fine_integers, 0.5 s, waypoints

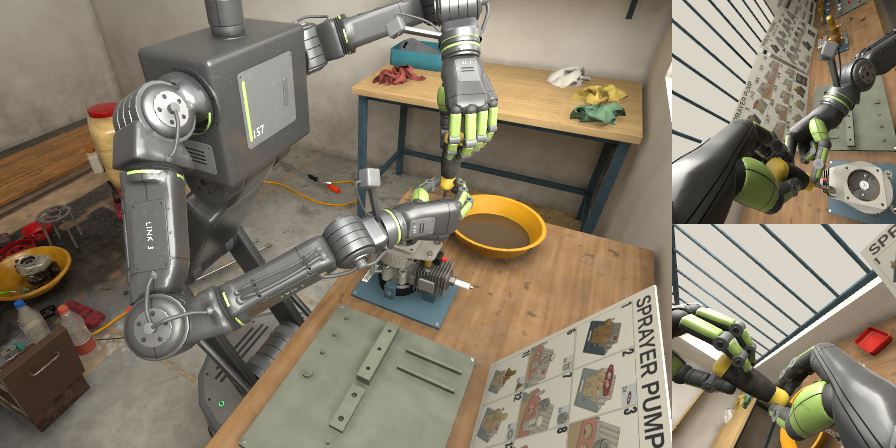R 458 5 1084, -10 99 0, 99 10 -1, 17, tips 15 30 123, 20 62 126, 5 62 125, -10 43 55, -22 42 51. L 453 12 1151, 0 0 -100, -55 84 0, 20, tips 18 -30 124, 21 -65 125, 3 -65 125, -13 -60 122, -28 -62 109. Base. Camera 605 -639 1476, -40 70 -60, 87 48 -2
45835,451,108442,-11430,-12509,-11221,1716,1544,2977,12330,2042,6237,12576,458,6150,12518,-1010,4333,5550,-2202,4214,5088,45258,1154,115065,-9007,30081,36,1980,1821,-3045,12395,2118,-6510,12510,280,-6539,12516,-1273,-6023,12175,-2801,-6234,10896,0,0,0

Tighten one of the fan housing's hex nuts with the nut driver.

46022,847,108274,-12257,-11960,-12130,78,1505,6792,10515,2039,4058,11758,459,4285,11460,-1039,4276,5560,-2162,4218,5103,45101,869,115068,-7143,30641,-73,277,1452,-6878,10488,1974,-4376,11737,525,-5079,11930,-1277,-6048,12108,-2793,-6277,10899,10,-1,-2
